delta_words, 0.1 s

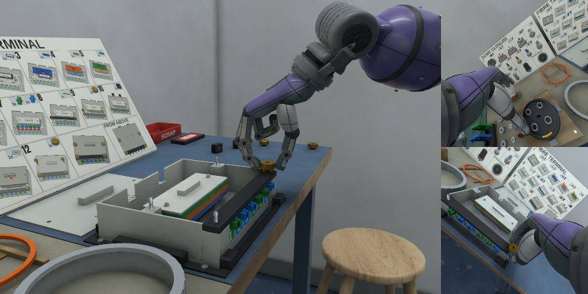R 71 175 581, 0 100 1, -96 0 28, 23, tips 14 27 124, 24 64 125, 7 65 126, -11 43 55. L -211 -10 151, 0 100 0, 91 0 -42, 96, tips 15 12 123, 21 -106 124, 4 -106 125, -13 -107 122. Base. Camera 245, 0 25 97, 100 1 0

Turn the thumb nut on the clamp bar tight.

R right 1 near 1 ccw 30 open 4t500499500i500504500m500503500r500499503 L right 0 B500500500
